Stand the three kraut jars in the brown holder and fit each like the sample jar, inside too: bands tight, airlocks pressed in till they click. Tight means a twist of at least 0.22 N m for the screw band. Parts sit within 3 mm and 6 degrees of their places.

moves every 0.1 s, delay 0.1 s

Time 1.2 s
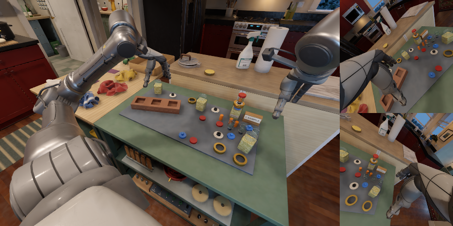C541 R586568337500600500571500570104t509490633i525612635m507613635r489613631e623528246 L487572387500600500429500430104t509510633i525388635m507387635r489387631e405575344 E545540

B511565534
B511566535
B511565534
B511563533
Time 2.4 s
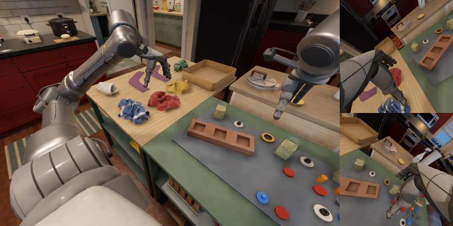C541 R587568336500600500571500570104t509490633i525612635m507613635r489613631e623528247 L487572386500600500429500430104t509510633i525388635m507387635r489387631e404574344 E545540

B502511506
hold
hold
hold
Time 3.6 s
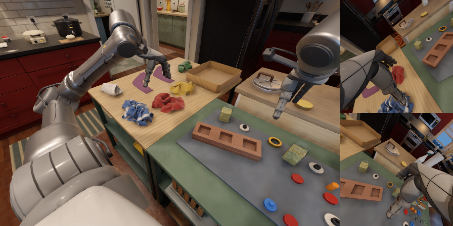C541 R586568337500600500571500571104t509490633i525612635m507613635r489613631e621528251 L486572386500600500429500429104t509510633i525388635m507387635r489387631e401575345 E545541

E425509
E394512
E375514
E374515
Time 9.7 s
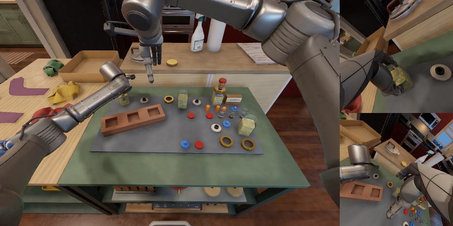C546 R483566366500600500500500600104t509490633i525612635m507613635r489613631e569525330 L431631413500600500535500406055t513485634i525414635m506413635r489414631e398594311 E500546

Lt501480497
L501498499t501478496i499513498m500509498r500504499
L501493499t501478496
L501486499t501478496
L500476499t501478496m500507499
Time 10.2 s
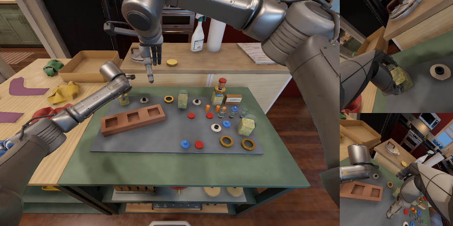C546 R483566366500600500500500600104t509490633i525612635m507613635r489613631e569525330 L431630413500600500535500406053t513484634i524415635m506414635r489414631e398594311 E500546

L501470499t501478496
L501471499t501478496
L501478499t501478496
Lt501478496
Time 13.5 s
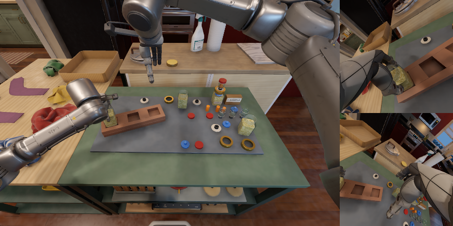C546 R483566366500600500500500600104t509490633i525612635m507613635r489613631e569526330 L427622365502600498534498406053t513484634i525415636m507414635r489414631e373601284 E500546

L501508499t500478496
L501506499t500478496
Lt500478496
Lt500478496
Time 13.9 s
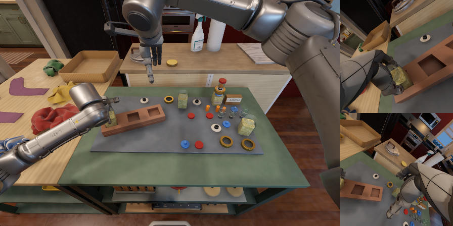C546 R483566366500600500500500600104t509490633i525612635m507613635r489613631e569526331 L427626365502600499534498406053t513484634i525415636m507414635r489414631e374603283 E500546

Lt500478496
Lt500478496
L500500499t500489498i499506499m500504499r500502500
Lt500499500i500500501m500501500r500500501
Lt500501500i500499500m500499500r500499500
Li500499500
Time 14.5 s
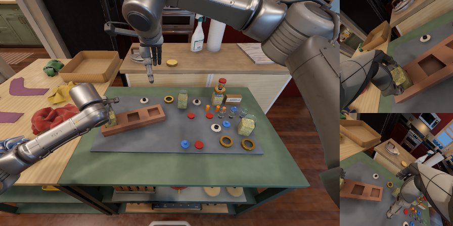C546 R483566367500600500500500600104t509490633i525612635m507613635r489613631e569526331 L427626365502600499534498406055t513485634i525414636m507414635r489414632e373603282 E500546

Li500499499m500498500r500498499
Lt500501500i500498500m500498500r500498500
Lt499504500i500495500m500495500r500495500
Lt499508500i500492500m500492500r500492500
Lt499509500i500491500m500491500r500491500
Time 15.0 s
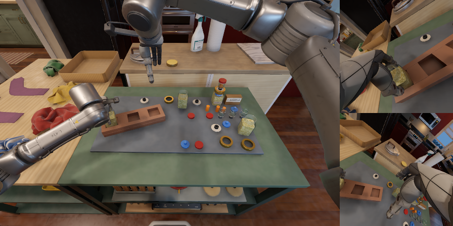C546 R483566367500600500500500600104t509490633i525612635m507613635r489613631e569526330 L427626365502600498534498406062t512489634i525410636m507410635r489410631e373603282 E500546

Lt499506500
hold
hold
L501494499
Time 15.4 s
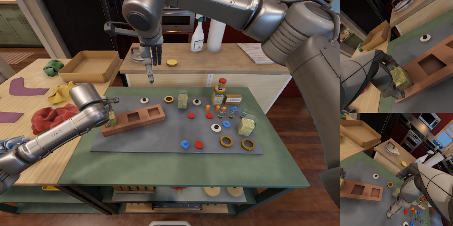C546 R483566367500600500500500600104t509490633i525612635m507613635r489613631e569526330 L427626365502600498534498406077t511496634i525403636m507402635r489402631e373603282 E500546

L501486499
L501473499
L500459499
L497450498500501500500e492472515
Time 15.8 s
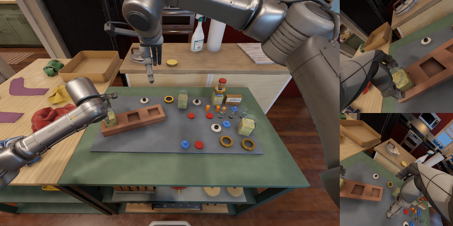C546 R483566367500600500500500600104t509490633i525612635m507613635r489613631e569526330 L427616365502600499534498406077t511496634i525403636m507402635r489402631e373599286 E500546

L490447496500502500500e481457509
L478450492500504500500e474455496
L465457488500505500500
L457466486500506500500
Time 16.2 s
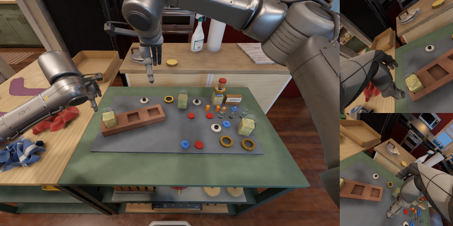C546 R483566366500600500500500600104t509490633i525612635m507613635r489613631e569526330 L418596362502600499529499404078t511496634i525403636m507402635r489402631e363582284 E500546

L453470485500507501500
L452471485500508501500
L453471485500507501500
L454471486500507501500
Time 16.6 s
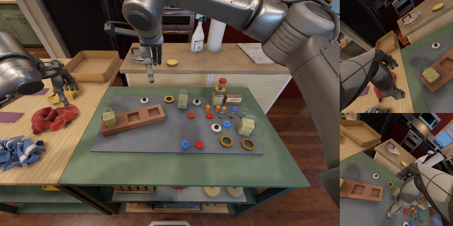C546 R483566367500600500500500600104t509490633i525612635m507613635r489613631e569526331 L398584356501600499518499402078t511496634i525403636m507402635r489402631e352571267 E500546

L456473486501507501500
L463477488501505501500
L473483491500503501500
L485490494500502501500
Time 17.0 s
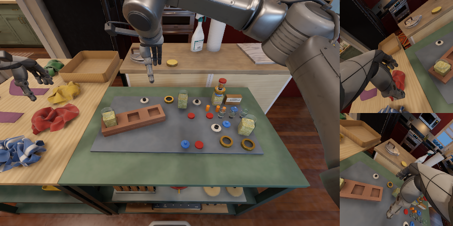C546 R483566367500600500500500600104t509490633i525612635m507613635r489613631e570526331 L383576352500600500511500401078t511496634i525403636m507402635r489402631e348564257 E500546

L495495497
hold
hold
hold
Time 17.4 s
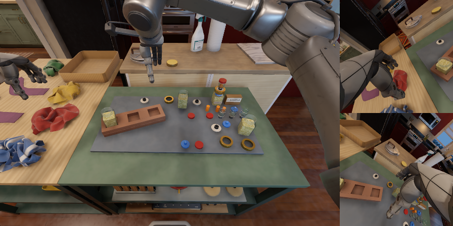C546 R483566367500600500500500600104t509490633i525612635m507613635r489613631e570526331 L380574352499600500509500400078t511496634i525403636m507402635r489402631e347563255 E500546

R500499498
R499500496499500503500
R498501493497501507500e504502500
R496501489494503511500e508500499 L501499499
R493501484491504515500e512499498
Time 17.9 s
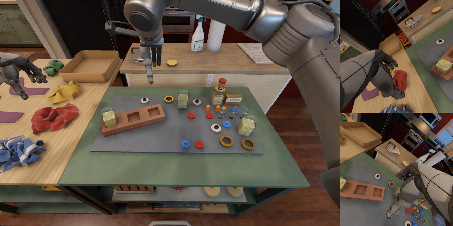C546 R482567365494600497501503600104t509490633i525612635m507613635r489613631e572526330 L381574352499600500510500400078t511496634i525403636m507402635r489402631e348563255 E500546

R491500479488506520500e515502498
R489497474484509525500e520503497
R488493469479512529500e525502495
R489487467474515532500e527503494
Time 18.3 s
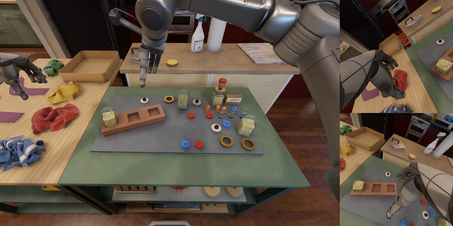C546 R476566355463591481508524597104t509490633i525612635m507613635r489613631e580526329 L380574352499600500510500400078t511496634i525403636m507402635r489402631e348563255 E500546

R490479465468519534500e531503492
R492469466462524536500e534503490
R496461472456528537500e536505488
R501452480449531537500e538506486
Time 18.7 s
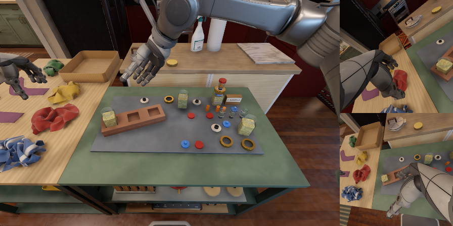C546 R469555341419548466511570571104t509490633i525612635m507613635r489613631e594526324 L380574352499600500510500400078t511496634i525403636m507402635r489402631e347563255 E500546

R508448492443534537500e539505483
R517446506438536536500e540504480
R527450521433538536500e539506478
R538458536430540536500e539508476 L501498499500500500500
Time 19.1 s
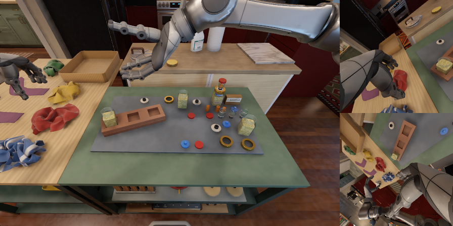C546 R472531341402483504482598495104t509490633i525612635m506613635r489613631e610525316 L380574352499600500510500400078t511496634i525403636m507402635r489402631e347563255 E500546

R550470548428541536500e538508474
R562485556427542537500
R573503559428543539500
R582520556431545540500
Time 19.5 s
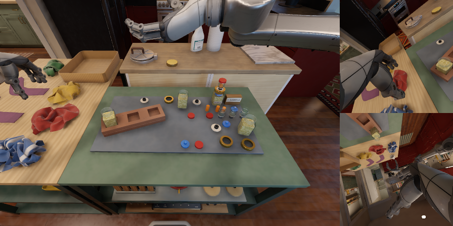C546 R495520366441487579422534447104t509490633i525612635m506613635r489613631e625526304 L380574352500600500510500400078t511496634i525403636m507402635r489402631e347563255 E500546

R590536549434547539500
R595549537439549538500 L501499498
R596558521445551536500
R594564505451552533500
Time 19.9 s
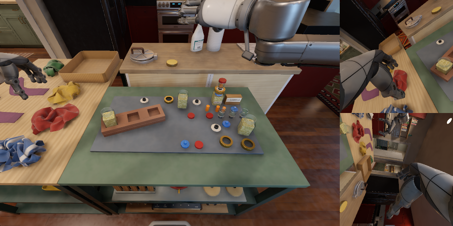C546 R534540385491552585410459516104t509490633i525612635m506613635r489613631e636527289 L380574352500600500510500400078t511496634i525403636m507402635r489402631e347563255 E500546

R588564491457550529500e517498470
R581561479462548524500
R571555470468545519500
R561549465473541514500
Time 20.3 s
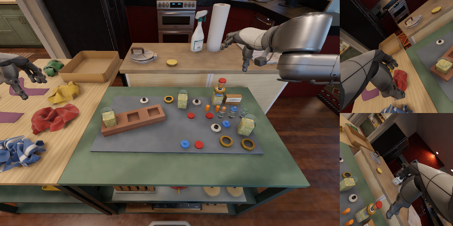C546 R570567379505592539467465588104t509490633i525612635m506613635r489613631e643526276 L380574352500600500510500400078t511496634i525403636m507402635r489402631e347563255 E500546

R550540464477536511500
R540532466481530508500
R530524471485524504500
R521516478490517502500
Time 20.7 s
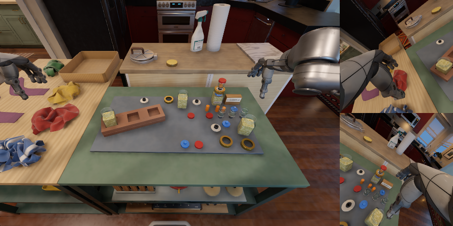C546 R589584364501600508517492598104t509490633i525612635m506613635r489613631e646526269 L380574352499600500510500400078t511496634i525403636m507402635r489402631e347563255 E500546

R512509486494510501500
R505504493
hold
hold
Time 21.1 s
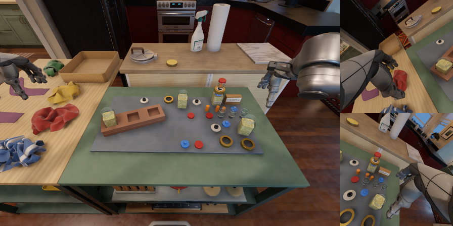C546 R593588359499600500529500596104t509490633i525612635m506613635r489613631e647526268 L380574352499600500510500400078t511496634i525403636m507402635r489402631e347563255 E500546

hold
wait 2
R501498498
hold
hold
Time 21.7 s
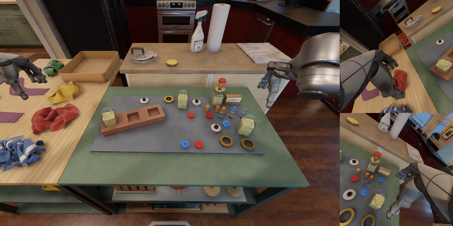C546 R593587358500600500529500596104t509490633i525612635m506613635r489613631e647526267 L380574352499600500510500400078t511496634i525403636m507402635r489402631e347563255 E500546

hold
R500507499t500503501i500497501m500497500r500497500
R500516499t501506501i500494501m500493500r500493500
R501528499t501509500i500491500m500490500r500491500e499509508
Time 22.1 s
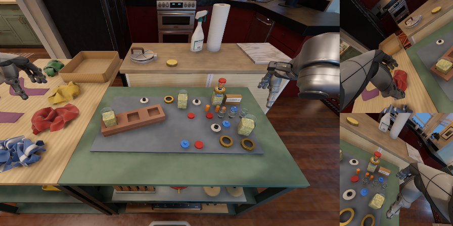C546 R593589358500600500529500596103t509491634i525611635m506611635r489611631e647527268 L380574352499600500510500400078t511496634i525403636m507402635r489402631e347563255 E500546

R501538499t501504500i500497500m500495500r500495500e499512510
R501544499500500500500t500503499i500498499m500496500r500496500
R501543499t500502500i500499500
R501533499t500510501i500494501m500496500
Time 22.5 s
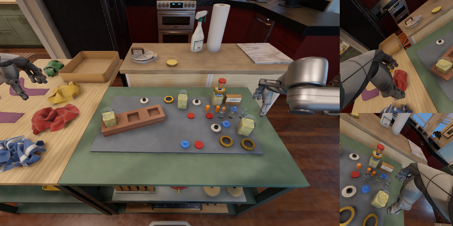C546 R593603358500600500529500596090t510498634i525605636m506604635r489604631e647531271 L380574352499600500510500400078t511496634i525403636m507402635r489402631e347563255 E500546

R500521499t500501500i500499500m500499500
R500510498
Ri500501499
hold
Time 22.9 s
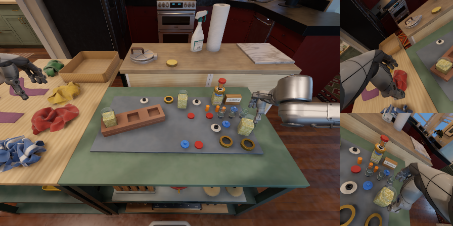C546 R593614358500600500529500596084t511501634i525602636m506601635r489603631e647536273 L380574352499600500510500400078t511496634i525403636m507402635r489402631e347563255 E500546

hold
R500505500
R499511500
R499519499
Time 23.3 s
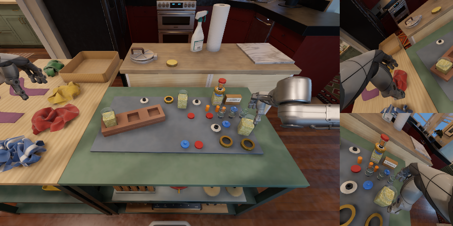C546 R593615359500600500529500596085t510500634i525602635m506601635r489603631e647537273 L380574352499600500510500400078t511496634i525403636m507402635r489402631e347563255 E500546

R499524499t500502500i500497500m500498500r500498500
R500527499t501505500i500494500m500495500r500495500
R500526499t501505500i500494500m500495500r500492500e497512509
R500521499t501505500i500494500m500495500r500495500
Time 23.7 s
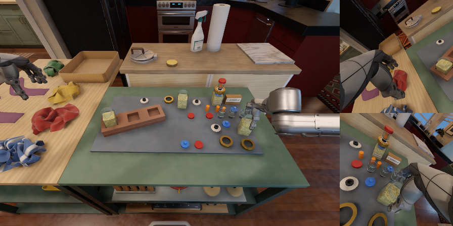C546 R593627358500600500529500596076t511504634i525596635m506597635r489598631e646543277 L380574352499600500510500400078t511496634i525403636m507402635r489402631e347563255 E500546

R500515499t501506500i500493500m500494500r500495500
R500509499t501508500i500491500m500492500r500493500
Rt502510500i500490500m500490500r500490500
R501500499t502511500i500495500m500489500r500489500
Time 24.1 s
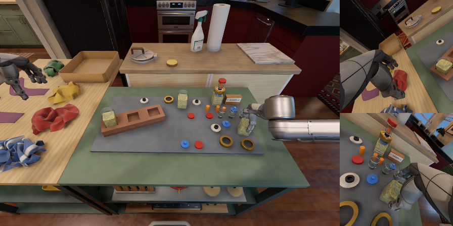C546 R593631359500600500529500596061t512511634i525588635m506590635r489591631e646545278 L380574352499600500510500400078t511496634i525403636m507402635r489402631e347563255 E500546

Rt500499500i500495500m500495500r500495500
Rt499500500i500499500m500500499r500499500
Rt500509499i500495499m500498499r500499500
Rt501519498i499492499m500496499
Rt502523497i499488499m500494499r500497500
R500498499t501522497
R500494499t501522496i499486498m500492499
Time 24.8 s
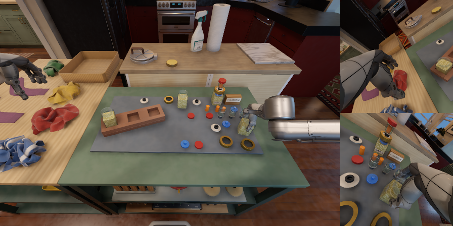C546 R593631359500600500529500596053t513516634i525584635m506585635r489585632e646545278 L380574352499600500510500400078t511496634i525403636m507402635r489402631e347563255 E500546

R500487499t501522497r500496499
R500477499t501522497
R500471499500500500500t501523496
R500472499t502523496
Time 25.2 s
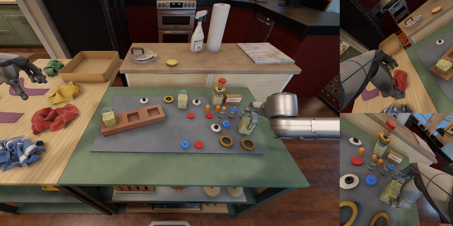C546 R593626358500600500529500596053t513515634i525584635m506584635r489584631e646541275 L380574352499600500510500400078t511496634i525403636m507402635r489402631e347563255 E500546

R500479499t502523496i499488498m500494499
R500489499t501523496
R500495500t501523496
Rt501523496r500497500
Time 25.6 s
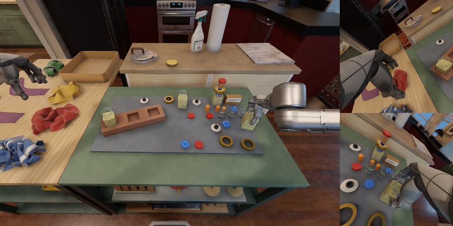C546 R593619358500600500529500596053t513515634i525584635m507584635r489584631e647539275 L380574352499600500510500400078t511496634i525403636m507402635r489402631e347563255 E500546

Rt501523496
R499498499t501523496
R493498500500499500500t501523496
R484498503500497500500t501523496
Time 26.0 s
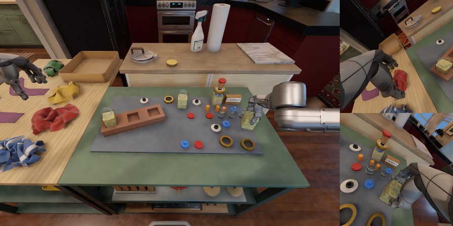C546 R593619358500600500529500596053t513515634i525584635m507584636r489584632e646539275 L380574352499600500510500400078t511496634i525403636m507402635r489402631e347563255 E500546

R471497506500495500500t501523496
R460497508500494500500t501523496e484506531
R451497509500493500500t501523496e480507537
R448496510500492500500t501523496e478508538
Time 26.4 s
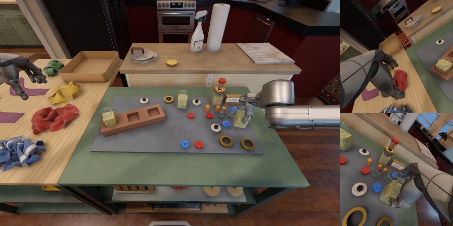C546 R579618362500600499522501597053t513515634i525584635m507584636r489584632e641541286 L380574352499600500510500400078t511496634i525403636m507402635r489402631e347563255 E500546

R447495510500491501500t501523496e477509536
R447496510500491501500t501523496e472509537
R448496510500491500500t501523496e471507536
R448496510500491500500t501523496e469505535
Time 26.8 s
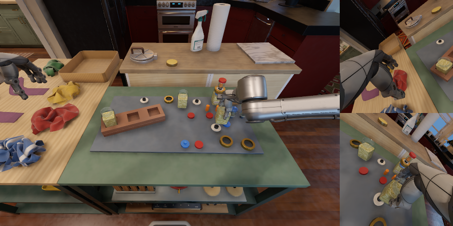C546 R557617366500600499510501600053t513515634i525584635m507584636r489584632e630545302 L380574352499600500510500400078t511496634i525403636m507402635r489402631e347563255 E500546

R448496510501492501500t501523496e466505533
R447495510501492501500t501523496
R448496510500492501500t501523496
R448496510500491501500t501523496
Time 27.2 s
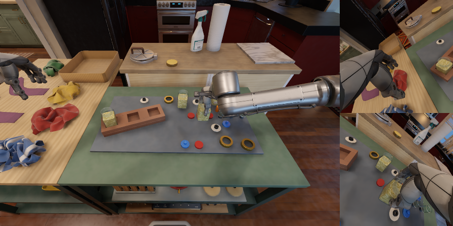C546 R535617371500600499498501600053t513515634i525584635m507584636r489584632e616547315 L380574352499600500510500400078t511496634i525403636m507402635r489402631e347563255 E500546

R448496510500491500500t501523496e460503526 Le501500503
R448496510501492500500t501523496e459501525
R448495511501492501500t501523496e459500522
R449497510500491501500t501523496e459503519
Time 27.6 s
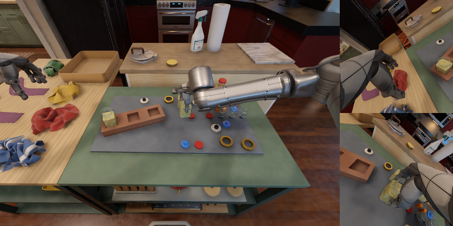C546 R512616376500600498485502599053t513515634i525584635m507584636r489584632e599548325 L380574351499600500510500400078t511496634i525403636m507402635r489402631e347563254 E500546

R449497510500491501500t501523496e458504518
R449498510501492501500t501523496e455505516
R451498510501492501500t501523496e457505512
R456500508501493501500t501523496e459505510
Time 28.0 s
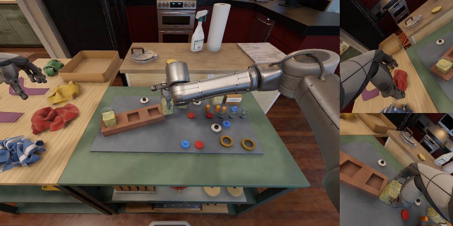C546 R493616380500600498475502597053t513515634i525584635m507584636r489584632e585549330 L380574351499600500510500400078t511496634i525403636m507402635r489402631e347563254 E500546

R467500506501495501500t501523496e469506506
R479500504501496501500t501523496e480505503
R491499502t501523496e489503502
R499498500t501523496e495499501
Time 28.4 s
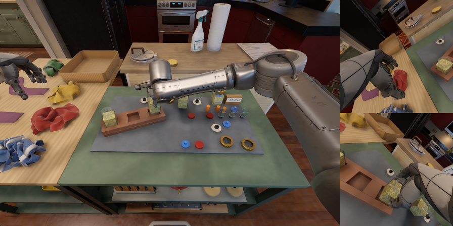C546 R478617383500600498466502594053t513515634i525584635m507584636r489585632e572550333 L381574351499600500510500400078t511496634i525403636m507402635r489402631e348563255 E500546

Rt501523496e499501500
Rt501523496
Rt501523496
Rt501523496
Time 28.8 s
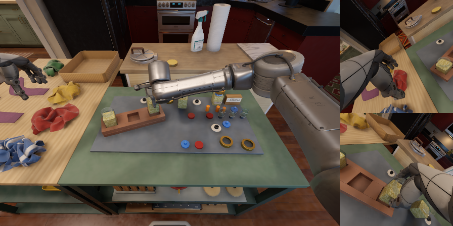C546 R478617383499600498466502594053t513515634i525584635m507584636r489585632e572550333 L380574351499600500510500400078t511496634i525403636m507402635r489402631e347563255 E500546

Rt501523496
Rt501523496
R502497499t501523496
Rt501523496
Rt501523496
Rt501523496
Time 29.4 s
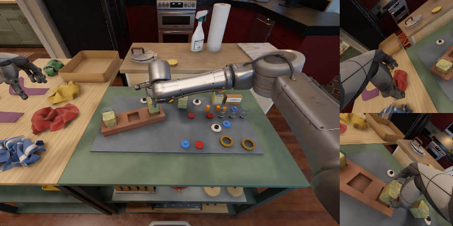C546 R478617383499600498466501594053t513515634i525584635m507584636r489585632e572550333 L380574351500600500510500400078t511496634i525403636m507402635r489402631e348563254 E500546

Rt501523496
R501501498t501523496
R501505498t501523496
R501508498500500499500t501523496
R501509499t501523496
R501510499t501523496
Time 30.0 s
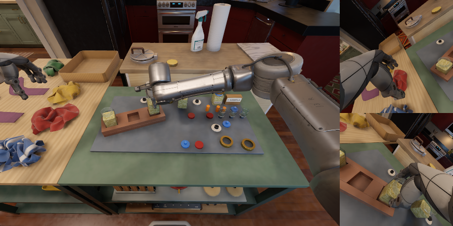C546 R478620383500600498466502594053t513515634i525584635m507584636r489585632e571553333 L380574351499600500510500400078t511496634i525403636m507402635r489402631e347563255 E500546

R501510499t501523496
R502509499t501523496
R502508499t501523496
R501505499t501523496
